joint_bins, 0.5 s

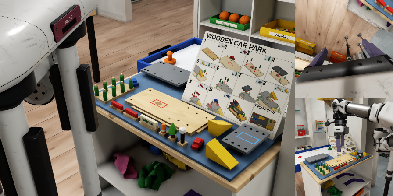R joints -100 111 57 127 53 102 142, 503 147 334, -1 1 -100, 3 -100 -1, 110. Torso joints 619. Base. Camera -598 -461 757, 86 16 -49, 16 -99 -4

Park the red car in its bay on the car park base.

173 132 138 142 112 142 16 255 128 128 128 128
